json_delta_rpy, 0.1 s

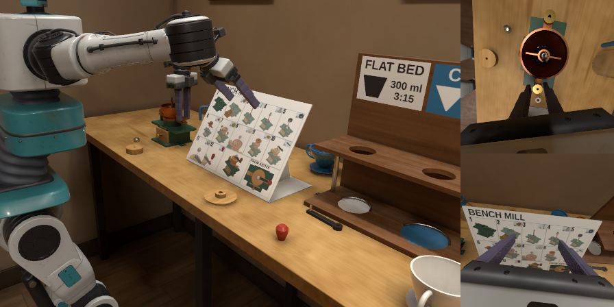R 557 -261 253, 71 -4 -71, -5 -100 0, 114. L 570 92 120, 0 0 -100, 95 30 0, 33. Base. Camera -198 -1109 492, 61 72 -34, 77 -64 3

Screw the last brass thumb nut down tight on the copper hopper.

{"left": {"grip": 0.00}}
